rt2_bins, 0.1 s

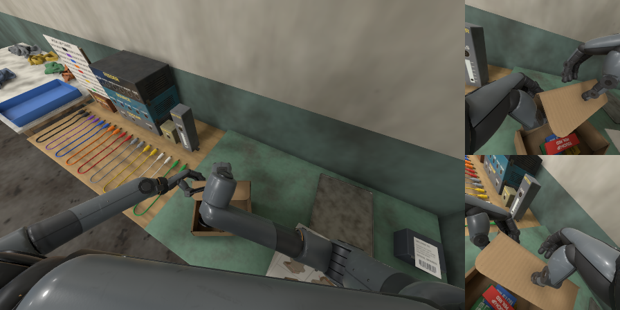R 421 93 1018, 7 1 -100, 99 13 7, 42, tips 17 16 124, 26 75 125, 6 75 125, -15 75 121. L 415 173 967, -10 -78 -62, -99 12 0, 22, tips 16 -28 123, 25 -67 124, 6 -66 123, -14 -65 121. Base. Camera 123 9 1589, 60 7 -80, 12 -99 0

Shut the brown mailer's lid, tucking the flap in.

0 128 128 128 128 128 128 145 128 129 128 128 128 128 128 128 128 128 128 128 127 133 128 130 128 128 172 128 129 128 128 128 128 128 128 128 128 128 128 128 128 128
